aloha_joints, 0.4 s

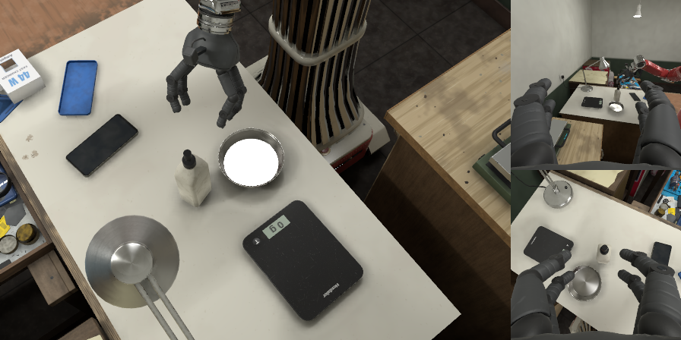R joints -40 56 52 139 -136 101 -18, 293 -568 287, 32 -44 -84, -85 -52 -6, 71, tips 18 -44 147, 18 43 147, -18 43 147, -18 -43 147. L joints 41 37 -11 118 -70 64 -118, 452 97 539, 15 -99 -7, -99 -15 0, 126, tips 18 74 147, 18 -74 147, -18 -74 147, -18 74 147. Torso joints 537. Camera 742 -791 1063, -34 26 -90, 59 81 1
[0.715, 0.654, -0.195, 2.061, -1.214, 1.121, -2.057, 1.00, 0.018, 0.074, 0.147, 0.018, -0.074, 0.147, -0.018, -0.074, 0.147, -0.018, 0.074, 0.147, -0.693, 0.974, 0.905, 2.434, -2.366, 1.765, -0.321, 0.56, 0.018, -0.044, 0.147, 0.018, 0.043, 0.147, -0.018, 0.043, 0.147, -0.018, -0.043, 0.147, 0.537]

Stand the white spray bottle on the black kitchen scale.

[0.714, 0.654, -0.194, 2.062, -1.214, 1.120, -2.058, 1.00, 0.018, 0.074, 0.147, 0.018, -0.074, 0.147, -0.018, -0.074, 0.147, -0.018, 0.074, 0.147, -0.740, 1.042, 0.686, 2.403, -2.519, 1.757, -0.037, 0.56, 0.018, -0.044, 0.147, 0.018, 0.043, 0.147, -0.018, 0.043, 0.147, -0.018, -0.043, 0.147, 0.537]
